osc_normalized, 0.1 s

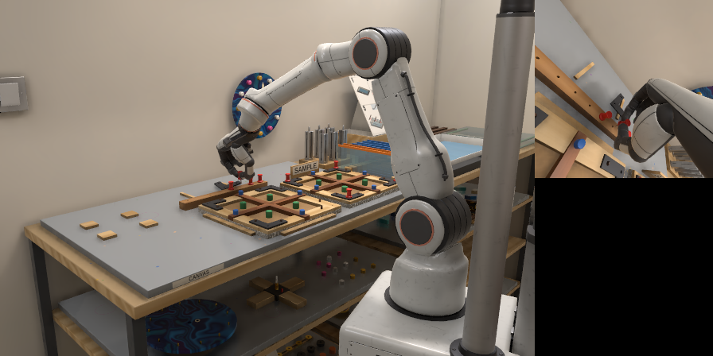R 691 -275 909, -4 -34 -94, 95 -30 7, 0, tips 24 51 154, 26 78 156, 9 61 97, -14 58 87, -30 57 78. Base. Camera -116 979 1312, 48 -84 -26, -87 -49 -1

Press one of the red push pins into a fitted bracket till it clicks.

[-0.004, 0.105, 0.059, 0.012, -0.008, 0.000, 1.00, 0.000, 0.000, 0.000, 0.000, 0.000, 0.000, 0.000, -0.002, -0.009, 0.000, 0.001, -0.007, 0.000, 0.000, 0.000, 0.000, 0.000, 0.000]
